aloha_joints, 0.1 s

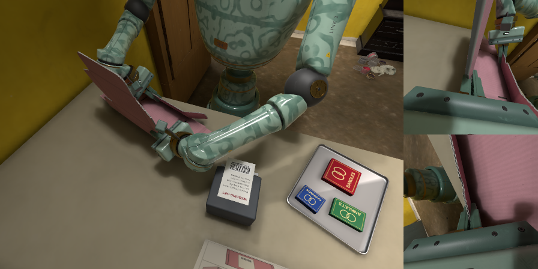R joints 40 24 -51 81 111 -120 -8, 382 -123 29, -43 28 -86, 90 7 -43, 3. L joints 40 21 -46 61 129 -70 -68, 509 40 72, 4 -92 -39, -100 -7 6, 3. Torso joints 370. Base. Camera 664 401 546, -42 -42 -81, -68 73 -3
[0.706, 0.362, -0.809, 1.061, 2.247, -1.226, -1.182, 0.02, 0.696, 0.421, -0.887, 1.410, 1.940, -2.102, -0.144, 0.02, 0.370, 0.000, 0.000, 0.000]

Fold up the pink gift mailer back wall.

[0.720, 0.352, -0.817, 1.038, 2.230, -1.227, -1.182, 0.00, 0.673, 0.437, -0.886, 1.474, 1.876, -2.077, -0.140, 0.00, 0.370, 0.000, 0.000, 0.000]
